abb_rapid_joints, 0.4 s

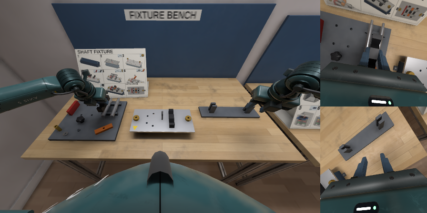R joints 70 83 -68 122 -112 83 63, 431 -398 153, 37 -17 -91, -40 -92 1, 38. L joints 80 63 -87 111 -117 69 52, 516 285 104, 46 0 -89, -1 -100 0, 23. Torso joints 425. Base. Head 0 46. Camera 110 0 490, 70 0 -72, 0 -100 0
T_ROB_R: MoveAbsJ [70.5,82.6,-67.9,121.8,-112.3,82.7,62.8], vmax, fine, tool0;
T_ROB_R: g_MoveTo 38.3;
T_ROB_L: MoveAbsJ [80.2,62.9,-86.9,111.0,-117.4,68.7,52.1], vmax, fine, tool0;
T_ROB_L: g_MoveTo 23.3;
Set_torso [425.2];
Set_base [0.0,0.0,0.0];
Set_head [0.0,45.7];

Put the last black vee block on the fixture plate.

T_ROB_R: MoveAbsJ [70.4,82.7,-68.0,121.8,-112.5,82.5,62.8], vmax, fine, tool0;
T_ROB_L: MoveAbsJ [79.5,50.5,-86.9,117.0,-123.2,77.9,68.6], vmax, fine, tool0;
T_ROB_L: g_MoveTo 0.3;
Set_torso [426.1];
Set_head [0.1,45.7];
